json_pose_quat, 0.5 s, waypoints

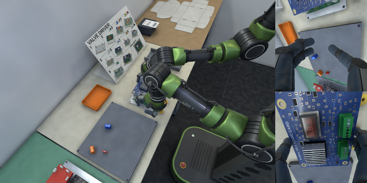R 510 8 66, 0 0 -100, -100 0 0, 124, tips 0 -71 146, 12 70 147, -12 70 146. L 459 176 123, 48 -6 -88, -82 33 -47, 29, tips 0 24 145, 12 -22 146, -12 -22 146. Base. Camera 283 507 766, 30 -50 -81, -88 -46 -5
{"right": {"position": [0.510, 0.008, 0.066], "rotation": [0.002, 0.706, -0.708, 0.000], "gripper": 0.124, "thumb": [0.000, -0.071, 0.146], "index": [0.012, 0.070, 0.147], "middle": [-0.012, 0.070, 0.146]}, "left": {"position": [0.459, 0.176, 0.123], "rotation": [0.185, -0.556, 0.793, -0.169], "gripper": 0.029, "thumb": [0.000, 0.024, 0.145], "index": [0.012, -0.022, 0.146], "middle": [-0.012, -0.022, 0.146]}, "base": [0.000, 0.000, 0.000]}

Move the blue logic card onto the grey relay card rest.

{"right": {"position": [0.498, -0.050, 0.068], "rotation": [-0.001, 0.680, -0.733, -0.001], "gripper": 0.109, "thumb": [0.000, -0.032, 0.150], "index": [0.012, 0.040, 0.152], "middle": [-0.012, 0.039, 0.151]}, "left": {"position": [0.469, 0.172, 0.121], "rotation": [0.183, -0.318, 0.926, -0.089]}}
